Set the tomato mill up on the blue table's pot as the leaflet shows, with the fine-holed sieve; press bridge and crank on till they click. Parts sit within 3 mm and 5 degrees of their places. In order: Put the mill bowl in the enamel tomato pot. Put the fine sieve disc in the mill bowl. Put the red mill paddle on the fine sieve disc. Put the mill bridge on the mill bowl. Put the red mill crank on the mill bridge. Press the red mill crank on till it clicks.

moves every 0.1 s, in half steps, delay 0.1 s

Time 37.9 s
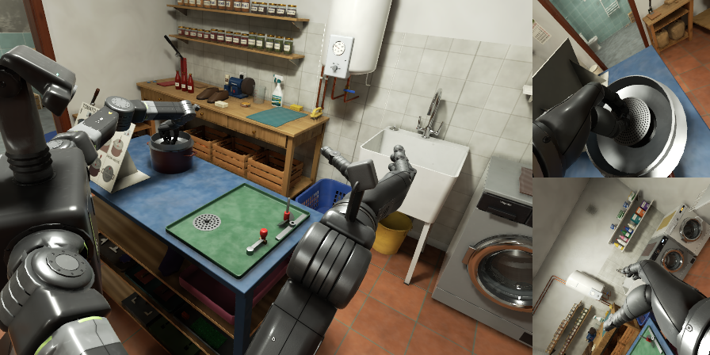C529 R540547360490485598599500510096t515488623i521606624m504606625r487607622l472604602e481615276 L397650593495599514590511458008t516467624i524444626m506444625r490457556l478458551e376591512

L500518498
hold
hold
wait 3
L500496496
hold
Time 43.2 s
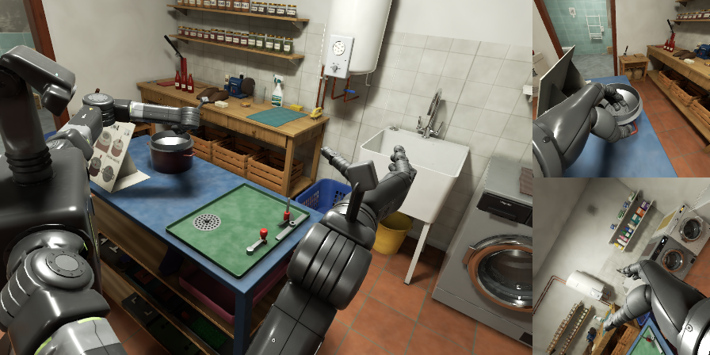C529 R540547360490485598599500510096t515488623i521606624m504606625r487607622l472604602e481615276 L427625569522575563584518448039t515480625i524426625m506426625r490460566l479461559e362589511

L575496436519516482500e536488501
L579498435513516485500e548492502
L581500435505516488500e554490500
L581502435495516492500
L581504435488516501500
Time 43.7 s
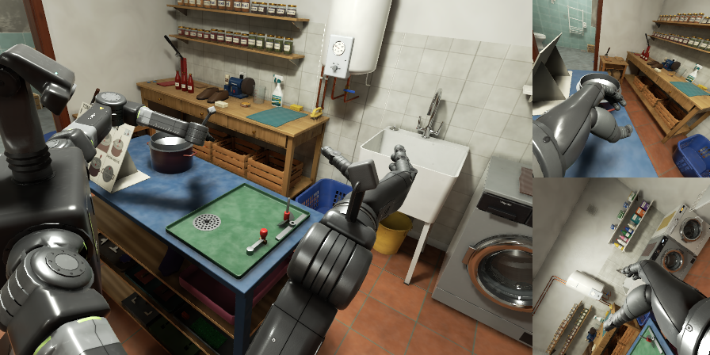C529 R540547360490485598599499510096t515488623i521606624m504606625r487607622l472604602e481614276 L449624552543559568578514439039t515480625i524426625m506426625r490460566l479461559e373586511

L583502437483514507500
L585504437479514512500e577480484
L583506437475512518500e582480477
L583506437476510520500e590478469
L585510435476510524500e595480460
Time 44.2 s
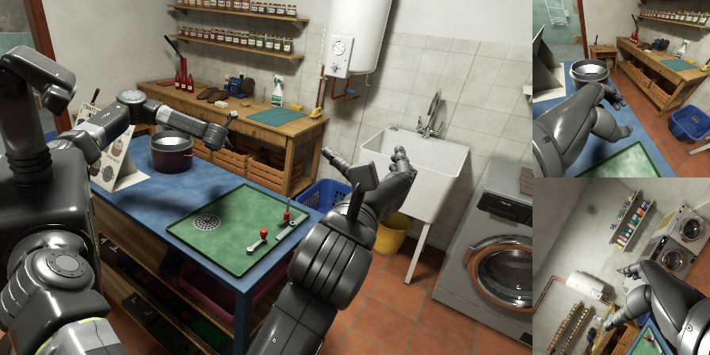C529 R540547360490485598599500510096t515488623i521606624m504606625r487607622l472604602e482615276 L470626536546570554569509428039t515480625i524426625m506426625r490460566l479461559e393583508

L583510437478510524500e593486454
L583514437480510524500e596500448
L583516439482508524500e599506438
L581520439486506523500
L577522440489506519500
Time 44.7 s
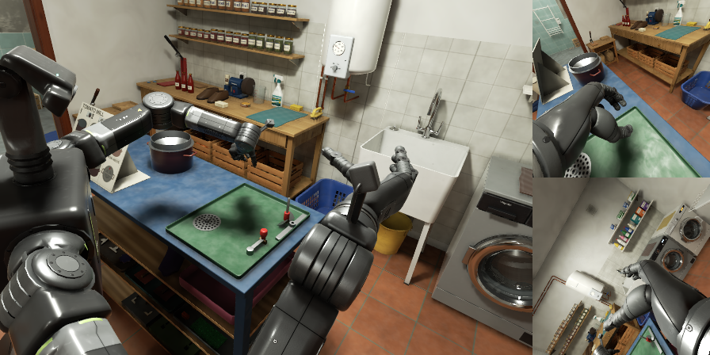C529 R540547360490485598599500510096t515488623i521606624m504606625r487607622l472604602e481614276 L493631518532589533561508421039t515480625i524426625m506426625r490460566l479461559e420581494

L570528444493504513500
L553528460496502506500
L534528473500502502500
L515520489
L502508498
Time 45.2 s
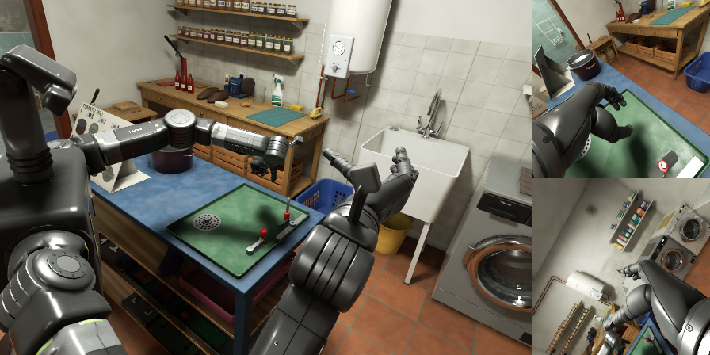C529 R540547359490485598599500510096t515488623i521606624m504606625r487607622l472604602e481614276 L512639503520595525557510418039t515480625i524426625m506426625r490460566l479461559e439588477

hold
hold
L498498500
B502496500
B507486501
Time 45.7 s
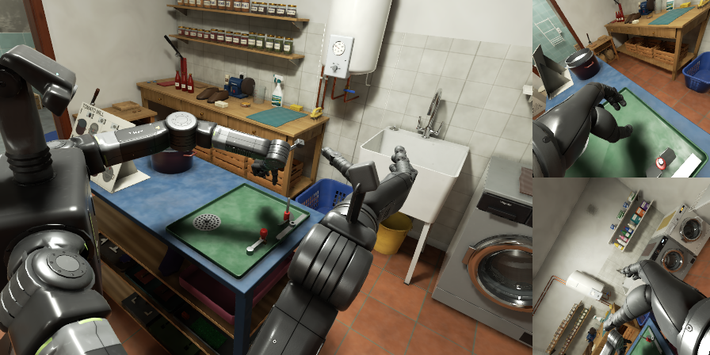C529 R540547360490485598599500510096t515488623i521606624m504606625r487607622l472604602e481614276 L513641502520594526557510418039t515480625i524426625m506426625r490460566l479461559e439589476

B514472503
B520462504
L509500491500500502500 B521459504
L506500496 B519463504
B515472503
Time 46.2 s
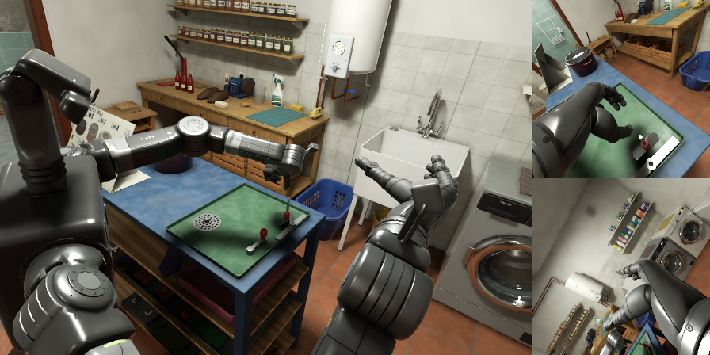C529 R555547351489485598599500511096t515488623i521606624m504606625r487607622l472604602e496614267 L526641493520595526557510419039t515480625i524426625m506426625r490460566l479461559e453589466

B507486502
hold
hold
L494496500
hold
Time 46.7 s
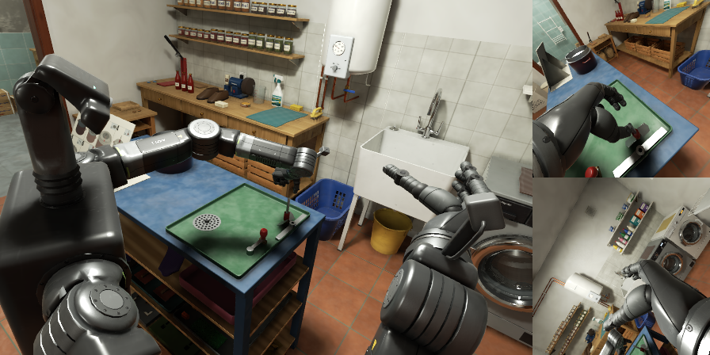C529 R559546348488485598599499512096t515488623i521606624m504606625r487607622l472604602e504614262 L530641490520595526558509419039t515480625i524426625m506426625r490460566l479461559e457589463

hold
hold
hold
hold
hold
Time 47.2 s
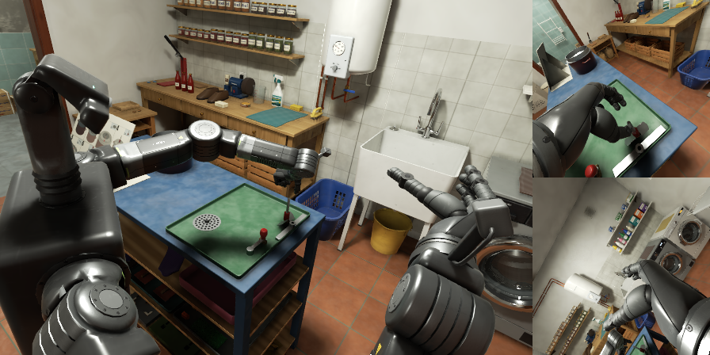C529 R562547347488485598599500512096t515488623i521606624m504606625r487607622l472604602e504614263 L532641489520595526558510419039t515480625i524426625m506426625r490460566l479461559e459589461

L496514500
L500530498
L500540500500498500500
L498540502
L496538502
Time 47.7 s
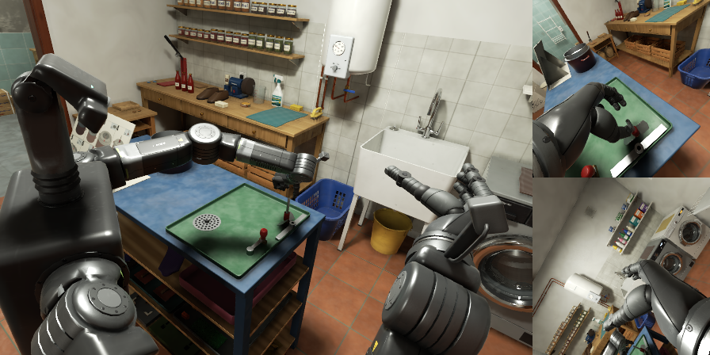C529 R561547347488485598599500512096t515488623i521606624m504606625r487607622l472604602e504614263 L532646489519595526559510420039t515480625i524426625m506426625r490460566l479461559e459592461

L494538500500498500500
L496540500
L498540500500498498500
L498538500500498498500
L496538500
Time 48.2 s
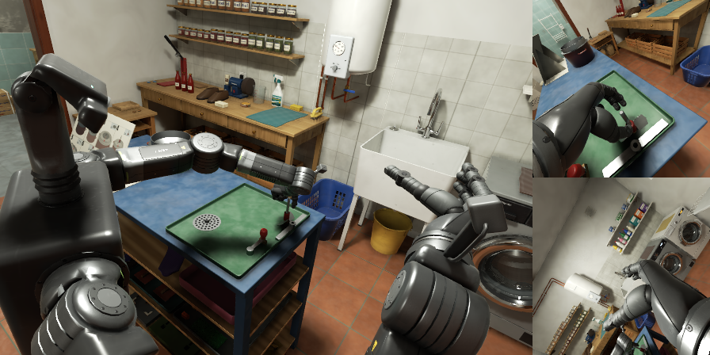C529 R561547347488485598599500512096t515488623i521606624m504606625r487607622l472604602e504614263 L531658490519595526560510421039t515480625i524426625m506426625r490460566l479461559e460599460

L496534502
L496534502
L498530500e507516487
L498526500e507510487
L498512500
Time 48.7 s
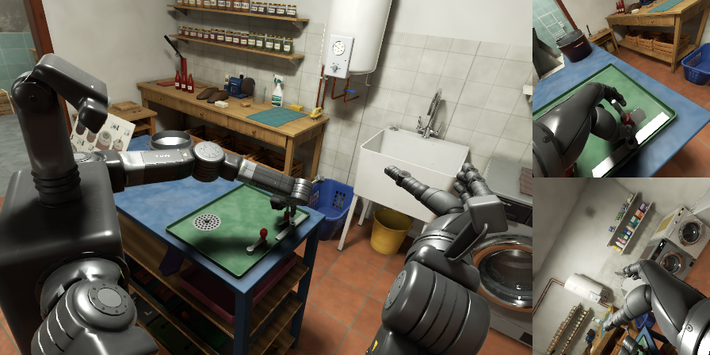C529 R561547347488485598599500512096t515488623i521606624m504606625r487607622l472604602e504614263 L531668490519595526560510421039t515480625i524426625m506426625r490460566l479461559e461605458

L496502500
hold
L496498502
Lt500496500i500502500m500503500
Lt500494500i500504500m500505500
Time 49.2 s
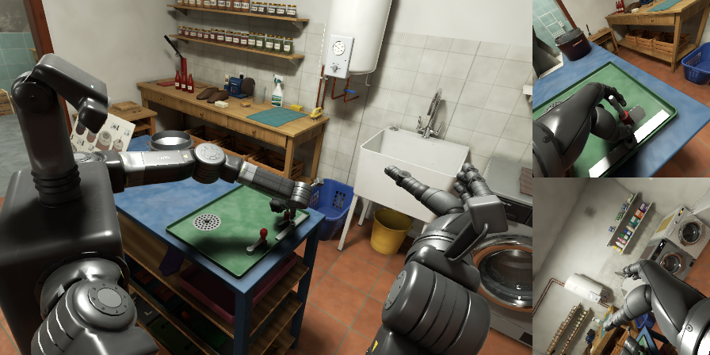C529 R561547347488485598599500512096t515488623i521606624m504606625r487607622l472604602e504614263 L531670490519595526560509421039t515480625i524426625m506426625r490460566l479461559e461605457

Lt500494500m500505500
Lt499495500i500504500m500505500
Lt499495500i500504500m500505500
Lt500495500i500504500m500505500
Lt500495500i500504500m500505500
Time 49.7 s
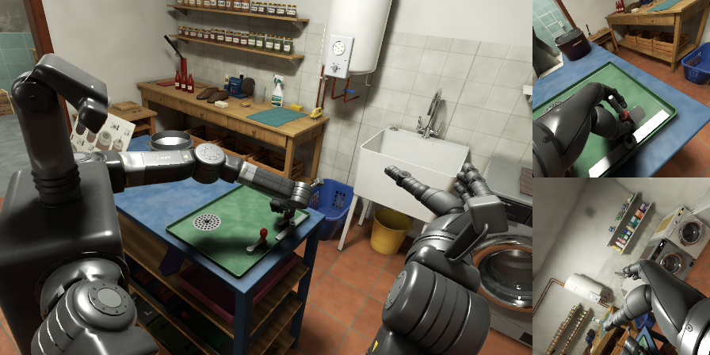C529 R561547347488485598599500512096t515488623i521606624m504606625r487607622l472604602e504614263 L531670490519595526560509421024t515472625i524432625m506434625r490460566l479461559e461606457

Lt500500499i500504500m500505500
Li500504500m500502500
Li500504500m500500499
Li500504500
Li500504500
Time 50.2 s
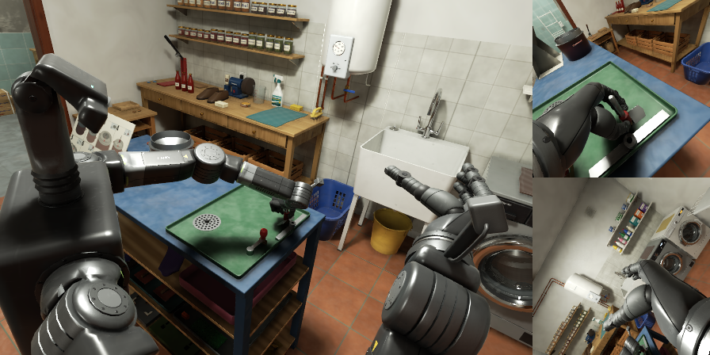C529 R561547347488485598599500512096t515488623i521606624m504606625r487607622l472604602e504614263 L531670490519595526560509421018t515472624i524438625m506438625r490460566l479461559e461606457

Lt500498500i499500500
Lt501493499i499502499m500503499r500500499l500500499
L498496500t501492498r500500497l500500497
L498482500i499504498m500504499l501500497
L496466500t501492498i499505498m500504499r500500497
